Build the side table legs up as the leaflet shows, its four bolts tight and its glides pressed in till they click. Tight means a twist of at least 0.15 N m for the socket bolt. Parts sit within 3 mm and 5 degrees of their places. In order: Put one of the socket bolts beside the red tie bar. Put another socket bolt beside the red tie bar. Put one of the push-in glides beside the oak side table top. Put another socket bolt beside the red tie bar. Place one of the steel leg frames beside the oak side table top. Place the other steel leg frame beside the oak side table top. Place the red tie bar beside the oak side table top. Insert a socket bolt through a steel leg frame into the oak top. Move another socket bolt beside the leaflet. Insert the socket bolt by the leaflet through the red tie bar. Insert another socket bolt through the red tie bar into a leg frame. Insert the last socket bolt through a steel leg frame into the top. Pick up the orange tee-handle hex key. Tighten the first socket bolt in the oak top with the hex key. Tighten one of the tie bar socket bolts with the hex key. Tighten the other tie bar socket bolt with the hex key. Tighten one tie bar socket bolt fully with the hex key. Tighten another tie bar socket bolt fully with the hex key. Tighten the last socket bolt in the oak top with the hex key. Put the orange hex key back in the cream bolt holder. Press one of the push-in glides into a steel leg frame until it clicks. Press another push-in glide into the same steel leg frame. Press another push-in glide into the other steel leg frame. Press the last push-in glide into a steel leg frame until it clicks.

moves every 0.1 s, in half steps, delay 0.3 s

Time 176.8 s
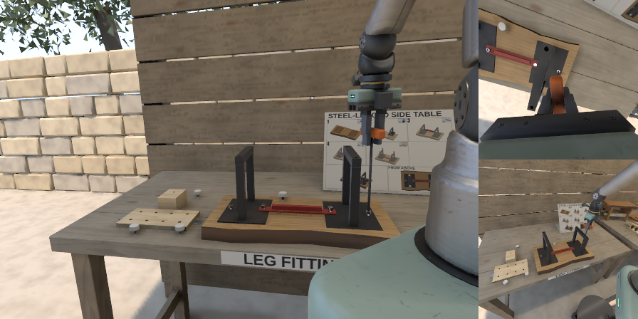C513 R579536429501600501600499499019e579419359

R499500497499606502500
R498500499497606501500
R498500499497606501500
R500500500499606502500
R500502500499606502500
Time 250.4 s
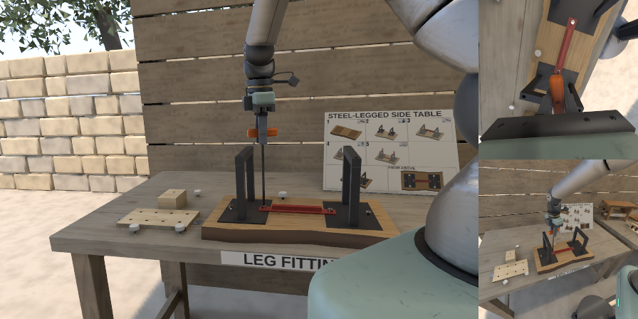C513 R513535443500600500495500400020e530432366

R502502501501606498500
R502502501501606498500
R500502500501598498500
R500500500501560498500
hold
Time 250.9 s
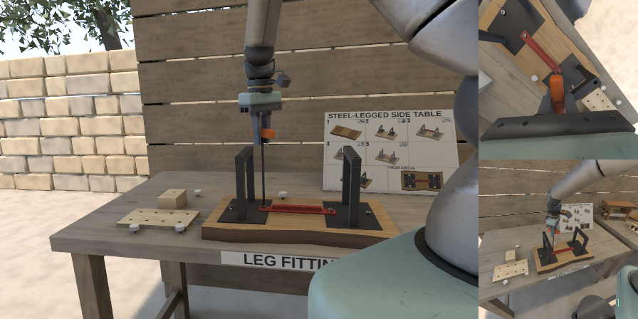C513 R513535443500600500412500452020e521435363

hold
hold
R500494500
R500486500501494498500
R500488500500456500500
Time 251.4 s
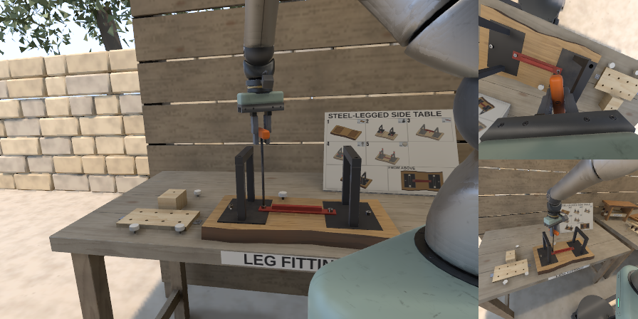C513 R513535443501600500403501477020e519436362

R500494500498414499500
R500498500498398499500
R498500499499396502500
R498500499499396502500
R500498500499396502500
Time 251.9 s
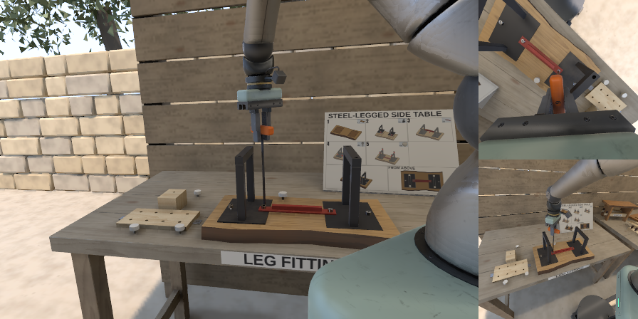C513 R513533443501600500429501430020e524433363

R501498498499394502500
R501498498500394500500
R498498499500396500500
R499500497498396499500
R503500499498394499500
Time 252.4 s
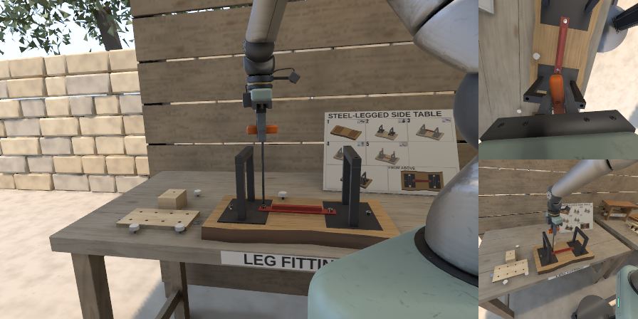C513 R513533443500600500523500403020e532430366

R502498501500394500500
R500498500499396502500
R500498500499396502500
R502498501500394500500
R501500498500394500500
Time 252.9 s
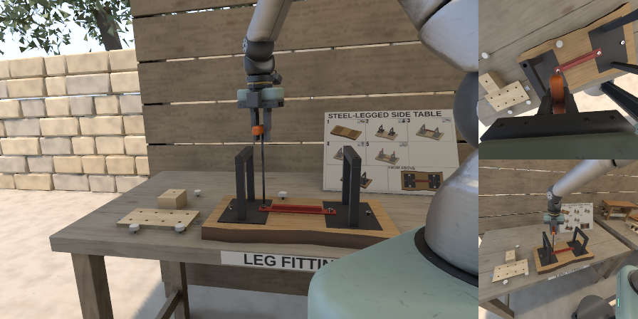C513 R513533443500600500595500468020e540429369

R500500500500394500500
R502500501500394500500
R502498501500396500500
R500498500500396500500
R500498500500394500500
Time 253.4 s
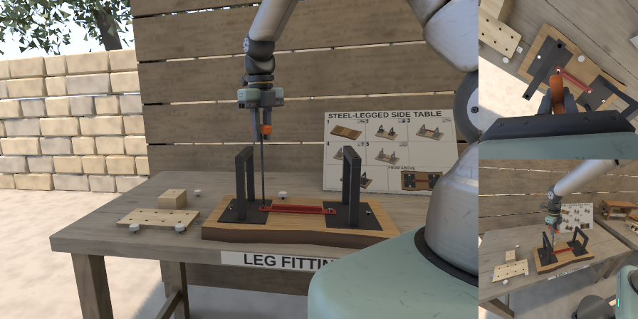C513 R513532443500600500577500564020e547428372

R501500503500394500500
R499500502500396500500
R499500502500394500500
R500498500500394500500
R500498500500402500500
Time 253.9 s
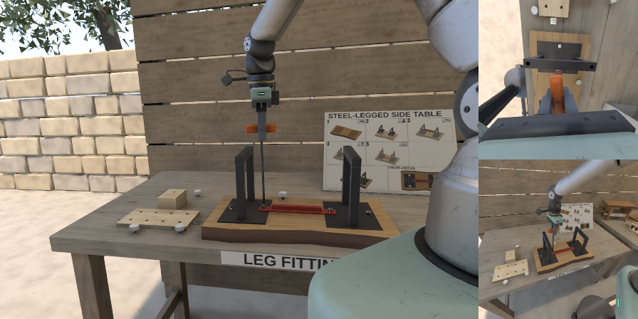C513 R513532443500600500486500599020e553429375

R500502500500440500500
R500506500
R500506500500498500500
R500502500
R500500500500500500500
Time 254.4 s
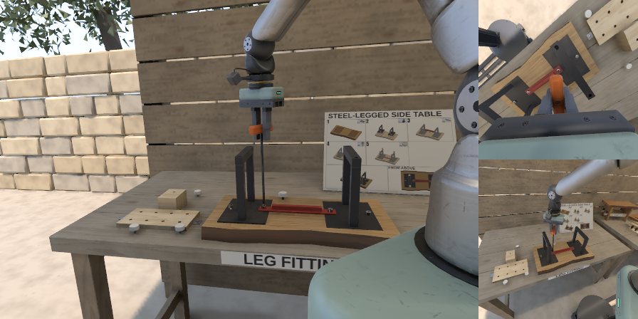C513 R513533443500600500427500568020e557430378

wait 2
R498500499
R498502499
R500506500
R500508500
R500506500
R500504500500508500500
R500502500500544500500
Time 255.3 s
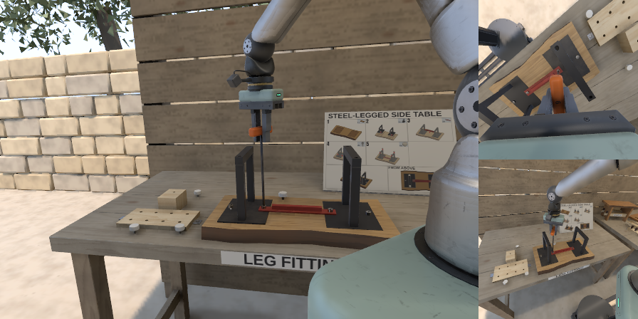C513 R513534443500600500427500568020e557430378

R500500500500584500500
R500500500500602500500
R500500500501606498500
R501500498501606498500
R501500498500606500500
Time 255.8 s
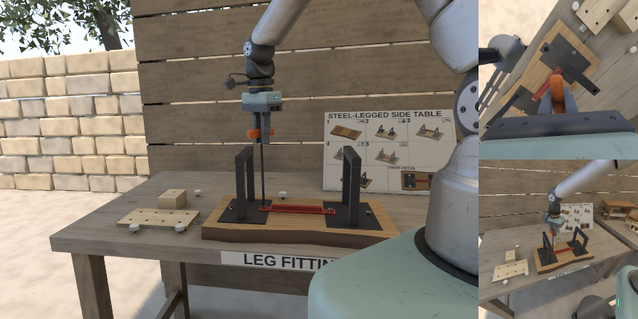C513 R513535443500600500463500593020e553430377

R500500500500606500500
R500500500499604497500
R500500500501604498500
R501500498500606500500
R501500498500606500500
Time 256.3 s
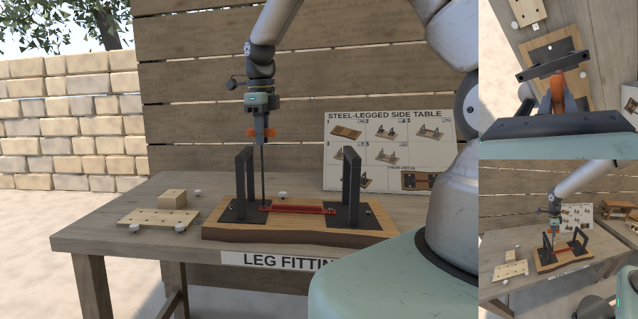C513 R513535443500600500560500580020e546429373

R500500500499606497500
R500500500499606497500
R500500500500604500500
R501500498501604498500
R500500500501606498500
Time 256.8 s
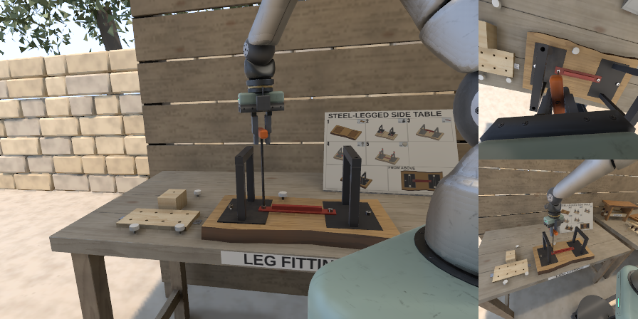C513 R513535443501600500600499490020e539430370

R500500500501606498500
R500500500501606498500
R500500500501606498500
R500500500501604498500e465510488
R502502501501604498500
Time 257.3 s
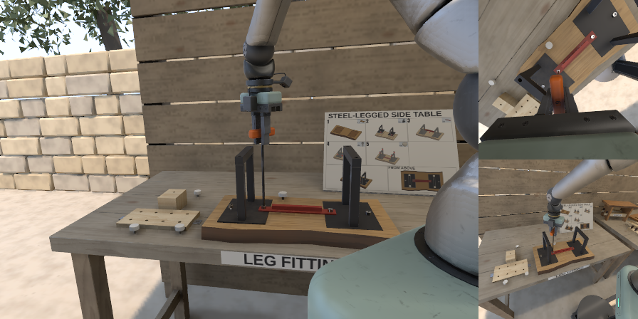C513 R513535443500600500544500410020e532431367

R502502501501606498500
R502502501501606498500
R500502500501606498500
R501502498501606498500
R501502498501598498500
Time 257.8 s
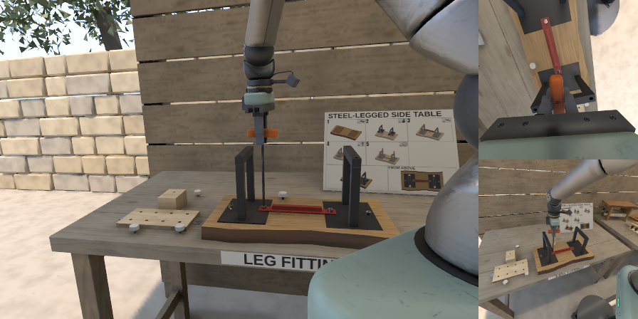C513 R513535443500600500446500416020e523434364

R500502500501562498500
R500502500501524498500
R502502501500508500500
hold
R500500500
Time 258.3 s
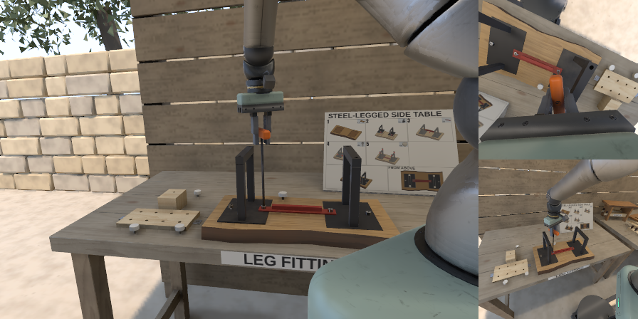C513 R513535443501600500403501476020e517437362

R500494500
R500486500500496500500
R500484500500458500500
R500484500500416500500
R498496499498398499500
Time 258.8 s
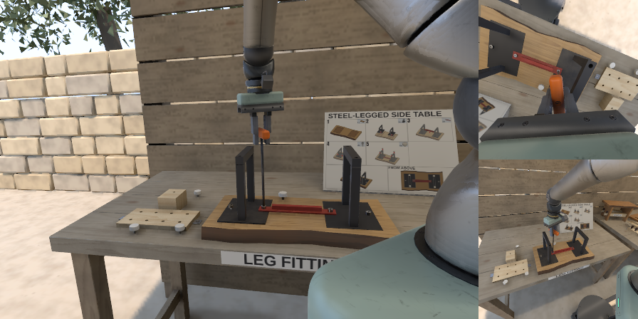C513 R513535443501600500403501476020e518437362

R498500499498394499500
R499500497499394502500
R501500498499396502500
R500498500499396502500
R498498499499394502500
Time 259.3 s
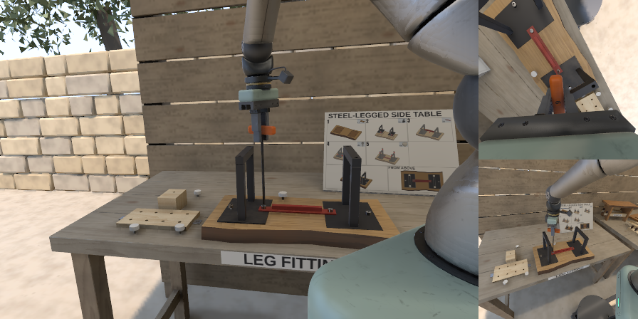C513 R513533443501600500452501412020e526432364

R501498498500394500500
R501498498500396500500
R501500498498396499500
R502500501498394499500
R502498501500394500500
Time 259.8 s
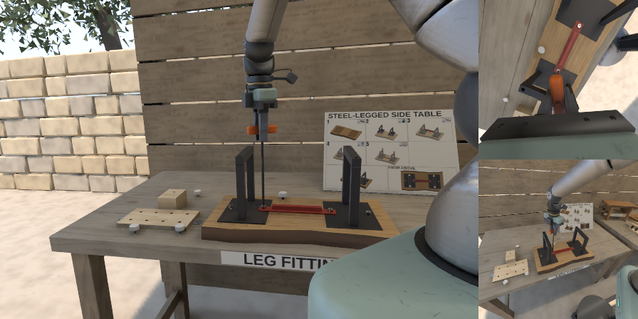C513 R513533443500600500550500413020e534430367

R500498500500396500500
R500500500500396500500
R500500500500394500500
R503498499498394499500
R502498501498396499500
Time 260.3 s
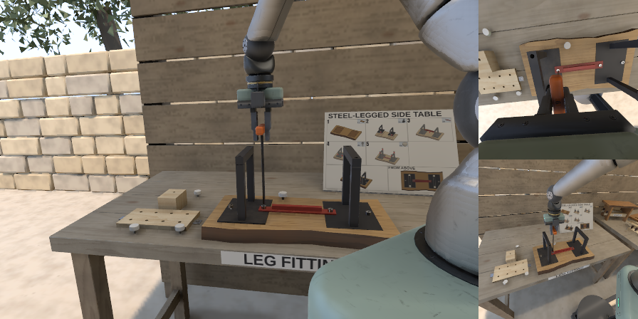C513 R513533443501600500600499496020e541429370

R499500502499396502500
R500500500499394502500
R502498501500394500500
R500498500500394500500
R500500500500396500500
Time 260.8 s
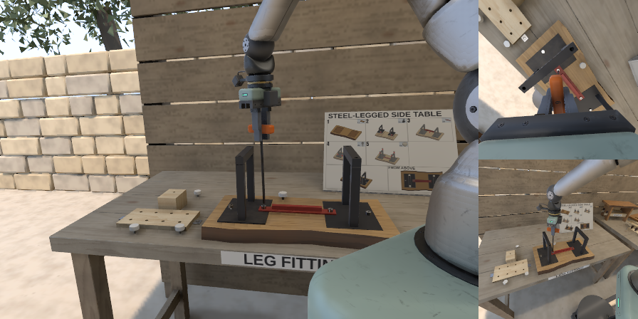C513 R513532443500600500555500583020e548428373

R500500500500396500500
R499500502500394500500
R499498502500402500500
R500502500500440500500
R500506500500480500500
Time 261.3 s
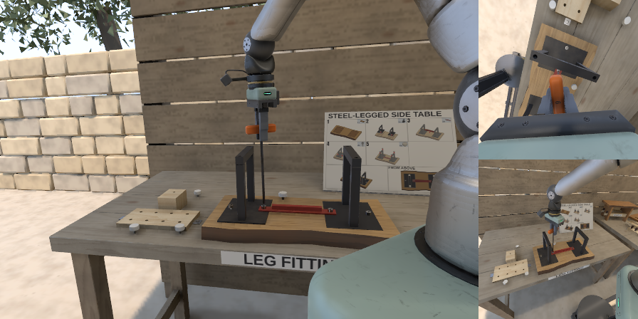C513 R513532443500600500458500591020e555429376

R500504500
hold
hold
hold
R500500500
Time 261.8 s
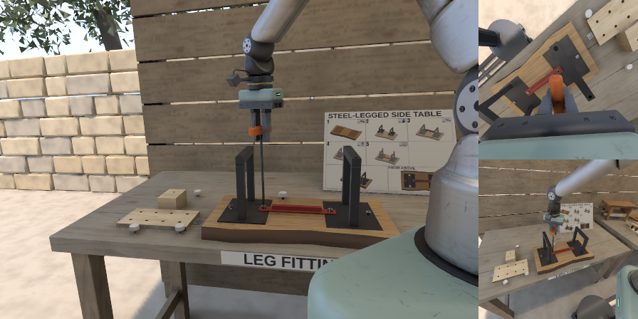C513 R513533443500600500428500569020e556430377

R500502500
R500504500
R500508500
R500510500
hold
R500502500500506500500
R500502500500544500500
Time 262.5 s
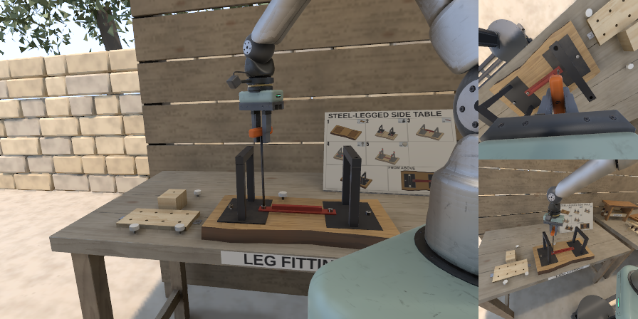C513 R513535443500600500428500569020e556430378

R500500500500586500500
R500500500500606500500
R501502498501610498500
R501502498501612498500
R500502500500612500500
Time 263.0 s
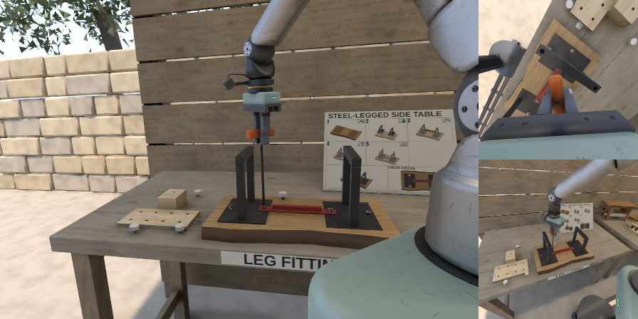C513 R513535443500600500472500596020e553430376

R500502500500612500500
R498502499500614500500
R498502499500614500490
R498502499500614500490
R499502497500614500490
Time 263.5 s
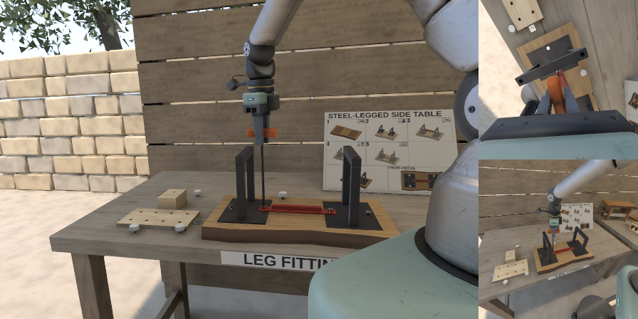C513 R513535443500600500567500575024e546429373

R499502497500616500490
R498502499500616500490e465504486
R498502499500616500490
R498502499500618500490
R500502500500620500490
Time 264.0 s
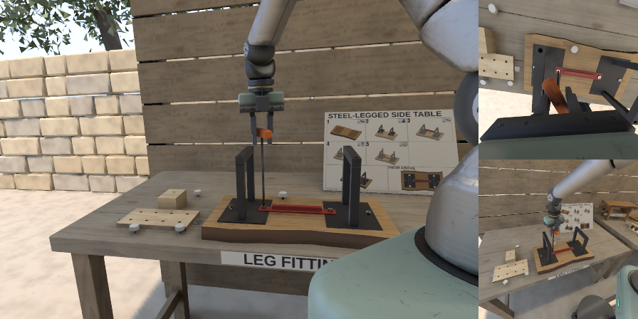C513 R513535443500600500599500484029e539430370

R498502499500618500490
R498502499500618500490
R500502500500620500490
R500502500501622498490
R500502500501624498490
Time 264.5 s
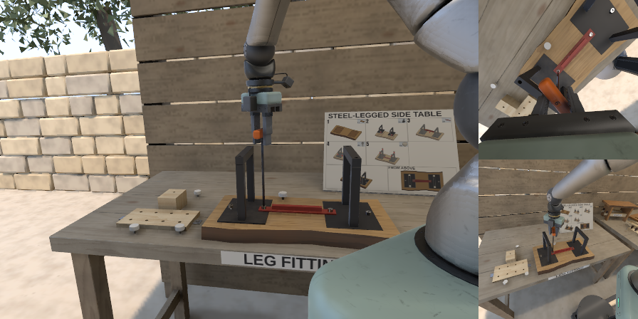C513 R513535443500600500539500408034e531431367

R500502500500624500500
R503502499500624500500
R504504497501626498490
R504504497501628498490
R504504497500620500490
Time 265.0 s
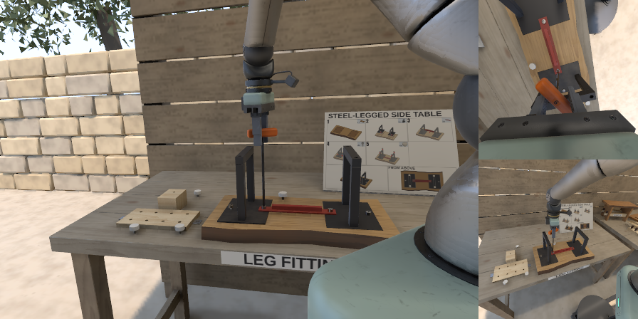C513 R513535443500600500444500417039e523434364

R504502497500584500500
R502502496500546500490
R502502496500528500490
R502502496500524500490
R502502496500522500500
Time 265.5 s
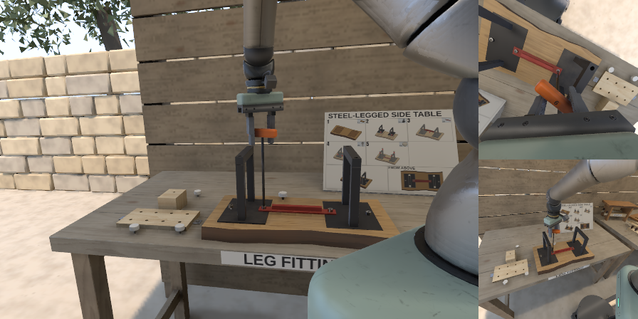C513 R513535444500600500405500470043e517437362

R502502496500502500500
R501502498500480500500
R501502498500462500500
R500502500500456500490
R500502500500454500490
R500502500500452500490
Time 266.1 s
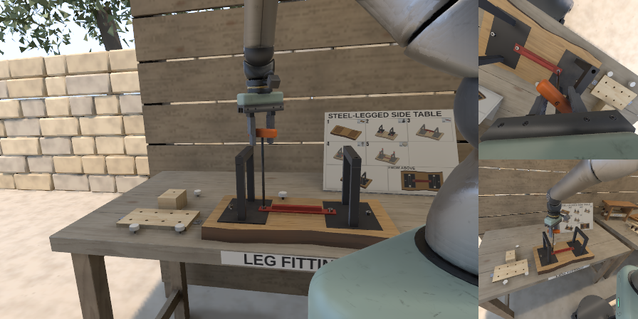C513 R513535443500600500412500453037e519436363

R500502500500452500490
R498500499500454500490
R500500500500472500490
R500500500500492500478
hold
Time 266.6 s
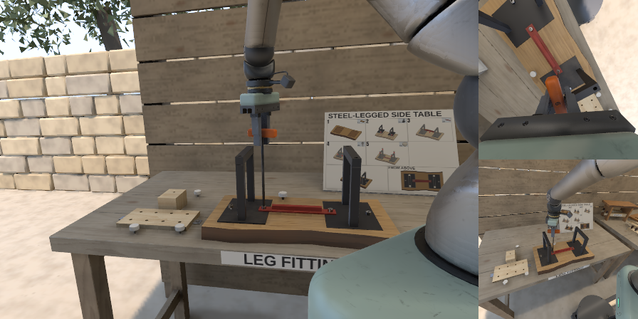C513 R513535443500600500444500417022e523434364

R500500500500504500500
R500500500500500500500
R500500500500480500500
R500500500500458500500
R500500500500446500500
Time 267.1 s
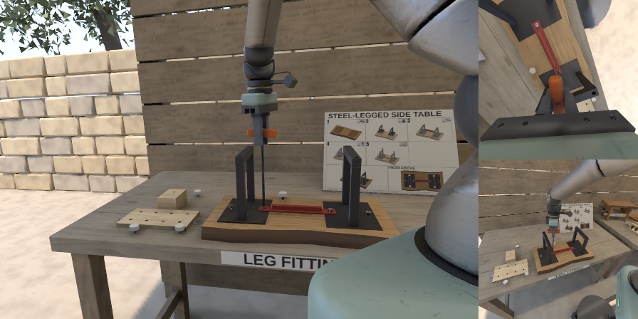C513 R513535443500600500449500414020e523434364

R498500499500442500500
R498500499500434500500
R499500497500432500500
R499500497500432500500
R499500497500432500500
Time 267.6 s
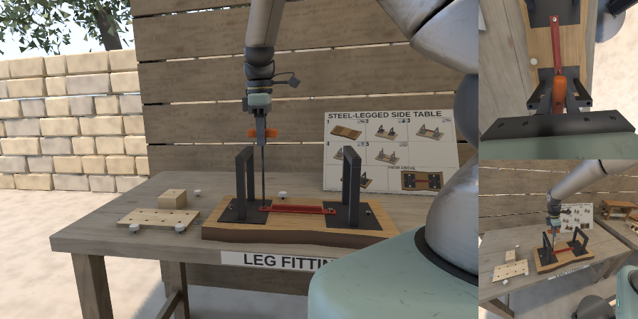C513 R513535443500600500492500400026e527432366

R496498498500430500500
R497498496500430500500
R496498495501442498500
R496498495501456498500
R496498495500462500500
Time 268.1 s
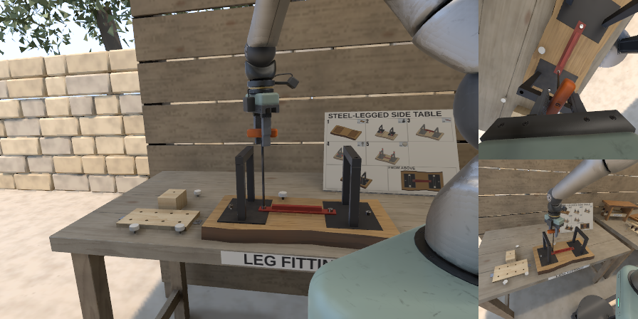C513 R513536443500600500543500410037e532431367

R497498496500462500500
R497498496500462500500
R497498496501462498500
R496498495501462498500
R497498496498462499500
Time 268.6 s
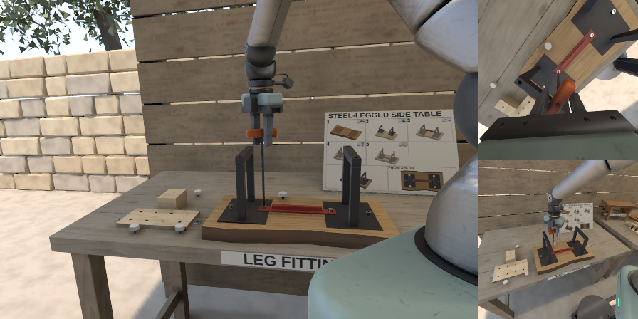C513 R513536443500600500561500421037e534431368

R497498496498462499500
R497498496501462498500
R496498495501462498500
R497498496499464497500
hold
